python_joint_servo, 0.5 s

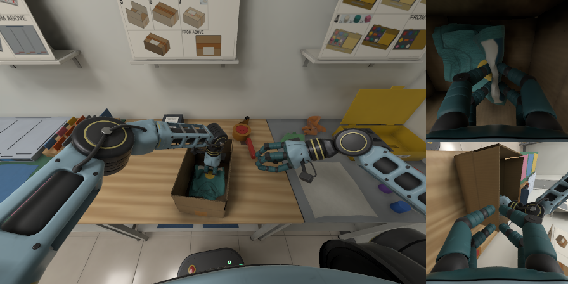R joints -40 65 36 134 113 -60 -52, 365 -207 252, 26 78 -57, 18 54 82, 5, tips 19 -10 131, 19 11 131, -19 11 131, -19 -10 131. L joints 91 -9 -122 64 -76 65 51, 468 -59 67, 1 7 -100, 95 -32 -1, 1, tips 19 6 131, 19 -11 132, -19 -11 132, -19 7 131. Torso joints 766. Base. Head -9 49. Camera 131 -14 643, 65 -10 -75, -15 -99 0
right.servo_j([-0.692, 1.138, 0.627, 2.343, 1.967, -1.047, -0.914])
right.gripper.move(0.005)
right.move_thumb(0.019, -0.010, 0.131)
right.move_index(0.019, 0.011, 0.131)
right.move_middle(-0.019, 0.011, 0.131)
right.move_ring(-0.019, -0.010, 0.131)
left.servo_j([1.588, -0.149, -2.127, 1.121, -1.328, 1.136, 0.886])
left.gripper.move(0.001)
left.move_thumb(0.019, 0.006, 0.131)
left.move_index(0.019, -0.011, 0.132)
left.move_middle(-0.019, -0.011, 0.132)
left.move_ring(-0.019, 0.007, 0.131)
torso.move(0.766)
base.move(0.000, 0.000, 0.000)
head.move(-0.151, 0.851)

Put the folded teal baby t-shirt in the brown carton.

right.servo_j([-0.692, 1.138, 0.625, 2.342, 1.967, -1.045, -0.916])
right.gripper.move(0.004)
right.move_ring(-0.019, -0.011, 0.131)
left.servo_j([1.484, -0.191, -2.119, 0.980, -1.377, 1.134, 0.828])
left.gripper.move(0.000)
left.move_thumb(0.018, -0.021, 0.113)
left.move_index(0.019, 0.030, 0.102)
left.move_middle(-0.019, 0.028, 0.103)
left.move_ring(-0.019, -0.029, 0.103)
